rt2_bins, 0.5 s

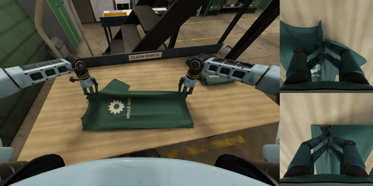R 494 -286 72, -6 0 -100, -100 -1 6, 1, tips 18 -6 131, 19 11 132, -19 12 132, -19 -7 132. L 492 306 71, -5 0 -100, 100 1 -5, 0, tips 18 1 130, 19 -16 130, -19 -14 129, -19 3 127. Base. Head 0 54. Camera 127 0 572, 58 0 -81, 0 -100 0

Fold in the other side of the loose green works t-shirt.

0 112 128 145 129 134 128 255 128 128 128 128 128 128 128 128 128 128 128 128 111 128 146 127 135 126 255 128 128 128 128 128 128 128 128 128 128 128 128 128 128 128 128 128
